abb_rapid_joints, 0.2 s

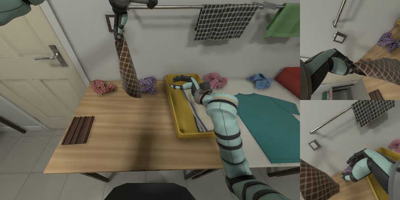R joints 26 18 -5 130 46 -76 107, 517 -104 261, 40 88 -26, 91 -42 0, 31, tips 13 17 105, 18 61 106, 3 61 105. L joints 125 41 -83 72 124 -126 105, 578 111 419, -8 28 -96, -96 -26 1, 0, tips 14 -39 103, 19 -44 106, 4 -34 103. Torso joints 235. Base. Head 0 40. Camera 148 0 558, 67 0 -74, 0 -100 0
T_ROB_R: MoveAbsJ [26.2,18.2,-5.4,130.3,46.4,-75.5,106.6], vmax, fine, tool0;
T_ROB_R: g_MoveTo 31.3;
T_ROB_R: Set_thumb [12.7,17.4,104.6];
T_ROB_R: Set_index [17.8,61.2,105.5];
T_ROB_R: Set_middle [3.5,61.4,105.4];
T_ROB_L: MoveAbsJ [125.1,41.4,-83.4,72.2,123.5,-125.9,105.2], vmax, fine, tool0;
T_ROB_L: g_MoveTo 0.0;
T_ROB_L: Set_thumb [14.0,-39.1,103.1];
T_ROB_L: Set_index [18.5,-43.8,106.0];
T_ROB_L: Set_middle [3.9,-34.0,103.4];
Set_torso [235.0];
Set_base [0.0,0.0,0.0];
Set_head [-0.1,40.2];

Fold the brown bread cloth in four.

T_ROB_R: g_MoveTo 31.1;
T_ROB_R: Set_thumb [12.2,17.3,104.5];
T_ROB_R: Set_index [17.8,61.4,105.5];
T_ROB_R: Set_middle [3.4,61.5,105.4];
T_ROB_L: MoveAbsJ [122.5,44.1,-78.6,76.2,119.3,-122.0,97.1], vmax, fine, tool0;
T_ROB_L: g_MoveTo 0.1;
T_ROB_L: Set_thumb [17.1,-67.7,85.2];
T_ROB_L: Set_index [14.9,-18.1,91.6];
T_ROB_L: Set_middle [5.2,-26.7,97.4];
Set_base [0.0,0.1,0.0];
